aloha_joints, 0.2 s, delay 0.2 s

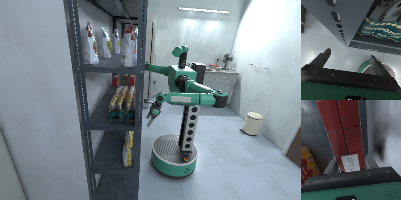R joints 93 36 -84 46 86 -97 -80, 778 -425 1006, 0 -1 -100, 100 1 0, 65. L joints 80 110 -85 129 -99 62 -158, 398 530 949, 39 0 -92, -1 -100 -1, 110. Torso joints 599. Base. Camera 475 1499 1518, -8 -92 -38, -100 6 6
[1.388, 1.912, -1.485, 2.248, -1.729, 1.086, -2.766, 1.00, 1.615, 0.626, -1.463, 0.805, 1.495, -1.688, -1.404, 0.59, 0.599, 0.000, 0.000, 0.000]

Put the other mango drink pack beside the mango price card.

[1.387, 1.913, -1.496, 2.248, -1.737, 1.075, -2.765, 1.00, 1.607, 0.715, -1.462, 1.200, 1.542, -1.698, -1.090, 0.50, 0.603, 0.000, 0.000, 0.000]
